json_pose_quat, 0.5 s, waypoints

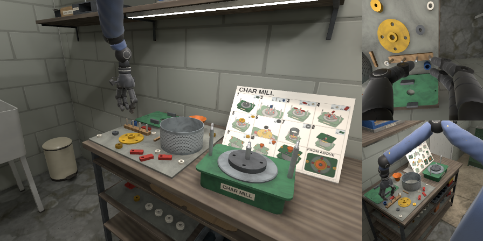R 793 177 129, 0 0 -100, -9 100 0, 38, tips 0 -31 177, 15 29 178, -15 29 178. Base. Camera 351 -758 433, 61 71 -35, 76 -65 1
{"arm": {"position": [0.793, 0.177, 0.129], "rotation": [0.001, -0.045, 0.999, 0.002], "gripper": 0.038, "thumb": [0.000, -0.031, 0.177], "index": [0.015, 0.029, 0.178], "middle": [-0.015, 0.029, 0.178]}, "base": [0.000, 0.000, 0.000]}

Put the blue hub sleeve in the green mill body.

{"arm": {"position": [0.834, 0.198, 0.065], "rotation": [0.003, -0.025, 1.000, 0.003], "thumb": [0.000, -0.031, 0.176]}}
